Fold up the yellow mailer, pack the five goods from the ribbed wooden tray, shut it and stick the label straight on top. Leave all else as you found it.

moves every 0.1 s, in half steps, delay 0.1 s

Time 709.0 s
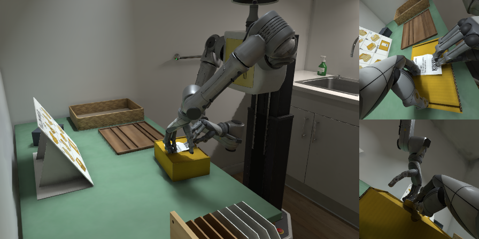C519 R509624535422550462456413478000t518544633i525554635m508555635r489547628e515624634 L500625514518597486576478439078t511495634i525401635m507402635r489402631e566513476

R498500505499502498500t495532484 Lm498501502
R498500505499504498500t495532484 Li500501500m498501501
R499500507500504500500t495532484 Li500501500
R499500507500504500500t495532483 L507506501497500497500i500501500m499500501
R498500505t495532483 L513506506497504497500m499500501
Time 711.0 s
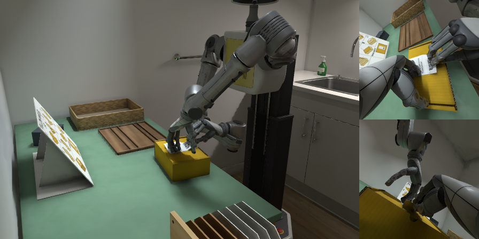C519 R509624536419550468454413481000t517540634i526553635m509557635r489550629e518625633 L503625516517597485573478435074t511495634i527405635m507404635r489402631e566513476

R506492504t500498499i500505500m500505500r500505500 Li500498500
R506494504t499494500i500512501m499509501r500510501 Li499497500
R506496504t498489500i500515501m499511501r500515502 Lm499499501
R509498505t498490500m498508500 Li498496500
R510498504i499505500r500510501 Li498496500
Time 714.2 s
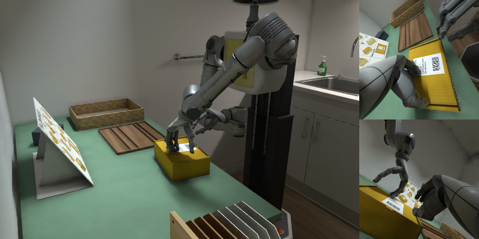C519 R514617555426560469445420477024t515531634i525571636m507571635r489571631e525631648 L501625516517597485572477434074t511495634i525404635m507405635r489402631e565514476

R461468579507502484500e478500558 L523510508m498492501
R458466582507500484500e473498556 L533508513
R456466583507502484500e497504562 L538508513
R458466582507502486500e539512564 L538508513
R462466576506502487500e547510559 L540508514m502496502
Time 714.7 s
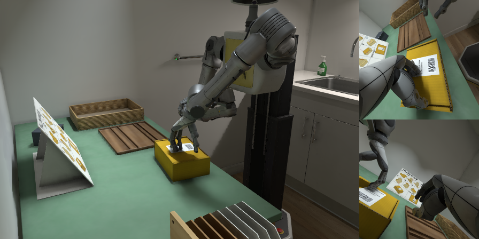C519 R502609576437573474432432472024t515531634i525571636m507571635r489571631e521632664 L506625518516598485573478435078t511495634i524402635m504401635r489402631e567511476

R478480548503502492500e524504531 L540508514i500501500m502497502
R492494518e504502509 L536508514m503499502
L535510512m503500502
L537510511i500501500m504501501
L539508512m504501501
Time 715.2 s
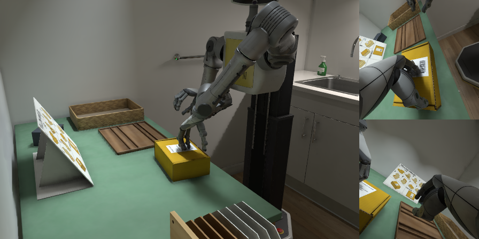C519 R498606585440577476429436471024t515531634i525571636m507571635r489571631e527634672 L514625522515598485573478435078t511495634i524403635m505400636r489402631e568507477

L538508513m504502501
L525508509
L512506504m502501501
hold
hold
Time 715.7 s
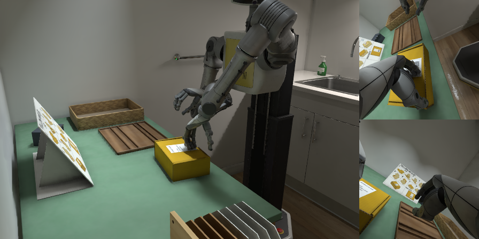C519 R498606585440577476429436471024t515531634i525571636m507571635r489571631e527634672 L519625523516597484572478435076t511495634i524403635m508403636r489402631e567503478

Lm501500501
Lm500500501
L503506507
L499508518
L495508526m501499501
L494506528i501499500
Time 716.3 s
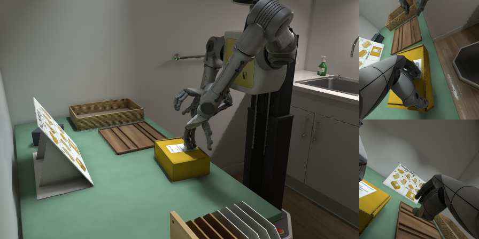C519 R499606584440577477429436471024t515531634i525571636m507571635r489571631e527634672 L519626525517597484572477435072t511495634i524406635m507408635r489402631e565503480

L487506522i501497500m501493501
L478504509i501495500m501492500
L470504495i501494500m500490500
L470506489i501494500m500490500
L469506487i500494500m499491501
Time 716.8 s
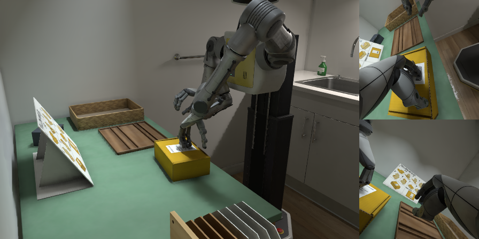C519 R499606585440577476429436471024t515531634i525571636m507571635r489571631e527634672 L513625528517597484572477434073t511495634i526406635m508406635r489402631e560503482

L467506487i499494500
L465508488i499494500m498493501
L467508487m498493501
L466508486m498493501
L468510485i498495499
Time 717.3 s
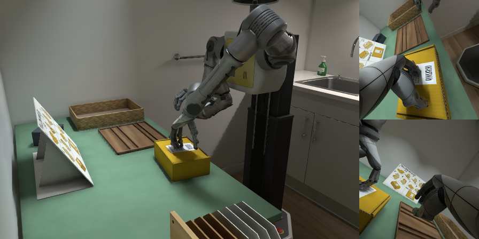C519 R499606585440577476429436471024t515531634i525571636m507571635r489571631e527634672 L504625525517597485572477434075t511495634i526403636m507403635r489402631e560509480

L468510491i498496499
L474510500
L478510509e473508513
L484510519i499496500
L495510524m500491502
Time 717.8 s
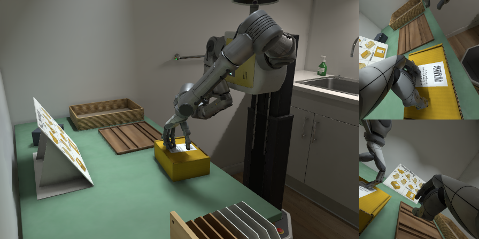C519 R499606584440577477429436471024t515531634i525571636m507571635r489571631e527634672 L497625525517597485572478434073t511495634i524405635m506405635r489402631e558512480

L506510526m500490502
L518510523i501492500
L532510520m502489501
L539510517i502495500m502489501
L540510514
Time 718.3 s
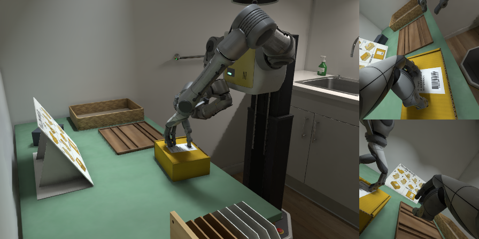C519 R498606585440577476429436471024t515531634i525571636m507571635r489571631e527634672 L500625530516598485573478435079t511495634i524399635m504401635r489402631e554508483

L540512514i502501500m503494501
L542512513i500504500m504497501
L542512513i500505500m504500502
L542510513m504502502
L541510511m504503502
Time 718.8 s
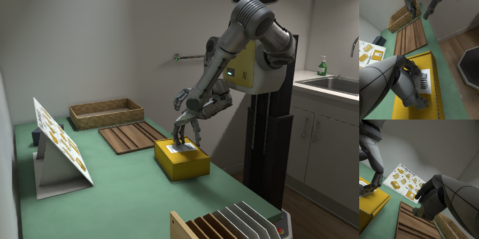C519 R498606585440577476429436471024t515531634i525571636m507571635r489571631e527634672 L508625533515598485573479435079t511495634i525403635m505396635r489402631e553502486

L541510511m504504502
L534510510m503505502
Lm502504501
Lm501504501
hold
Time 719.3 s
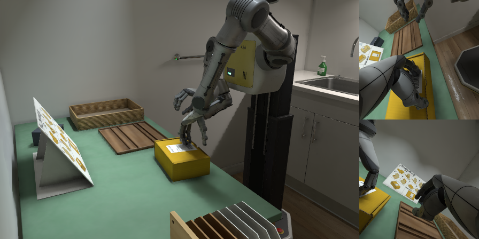C519 R498606585440577476429436471024t515531634i525571636m507571635r489571631e527634672 L514625535515598485573478435077t511495634i525403635m508401636r489402631e550497491

Lm501503501
R503498503t499496500i500504500m500504500r500504500 L509494496t499504500i500496500m501498501r500496500
R505494507t499493500i500507500m500507500r500508500 L509470490t499508500i500492500m501494501r500492500
R506492509t498490500i500510500m500510500r500510500 L508450473t498510500i500490500m499489500r500490500
R506492510t498490500i500511500m500510500r500510500 L512448445i500493500m498492499r500493500
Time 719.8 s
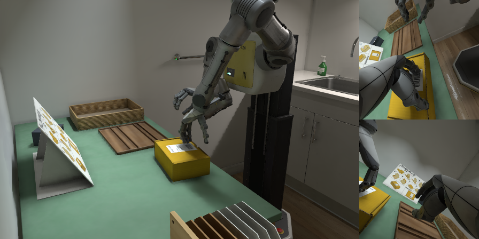C519 R499605585440577476429436471034t514526634i525576636m507576635r489577631e528634672 L515621533517597484572476435088t510501634i525397636m509397637r489396632e554496489

R506492510t498489500i500511500m500511500r500510500 L515456425
R506492509t498489500i500510500m500510500r500511500e515502505 L515460414e622540438
R504492509t499491500i500508500m500509500r500509500e526504505 L513462415e618550446
R504492511m500505500e528504506 L515462414e603542462
R504494511e519504505 L513462415
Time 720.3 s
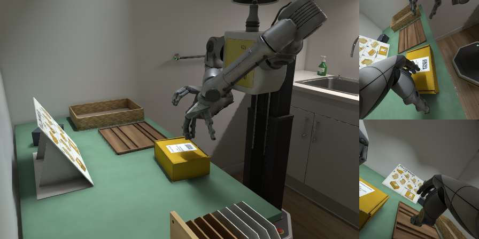C519 R500603587440577477429436471067t512510634i525592636m507593635r489593631e531634673 L519609511518597484572476435098t509506634i525392636m507391636r489391632e586503473

R502496510e508502503 L511460416
R500498506 L509470436
L504486473
L501496497
hold
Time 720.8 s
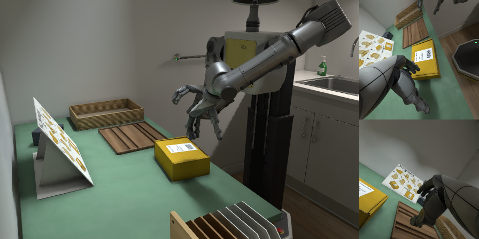C519 R500603588440577476429436471069t512508634i525593636m507593635r489594631e534635674 L522602495518597484572476435098t509506634i525392636m507391636r489391632e602506470

hold
hold
hold
hold
hold
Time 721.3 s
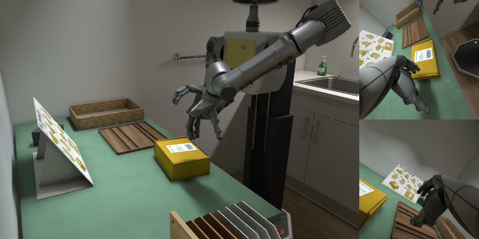C519 R500603588440577476429436471069t512508634i525593636m507593635r489594631e534635674 L522603495518597484572476435098t509506634i525392636m507391636r489391632e602506470

hold
hold
hold
